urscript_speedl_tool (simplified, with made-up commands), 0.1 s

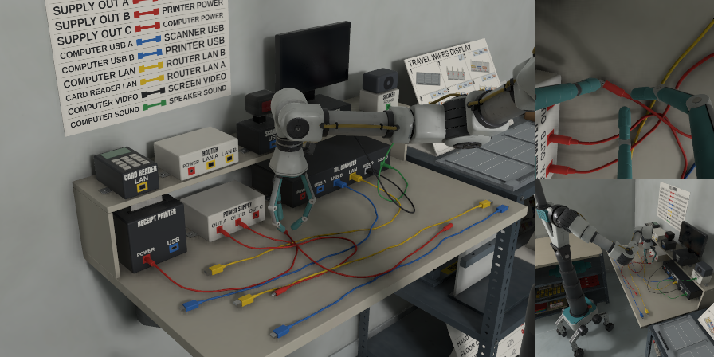R 39 741 1331, -2 100 6, 36 6 -93, 34, tips 0 -40 200, 13 8 199, -13 7 200. Base. Camera 1621, 0 42 91, 100 1 0

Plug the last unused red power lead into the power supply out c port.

speedl(in_tool([-0.003, 0.011, 0.029, 0.00, 0.00, 0.00]), a=5)
rq_move(205)
set_thumb([0.000, 0.000, 0.000])
set_index([0.000, 0.000, 0.000])
set_middle([0.000, 0.000, 0.000])
set_base([0.000, 0.000, 0.00])
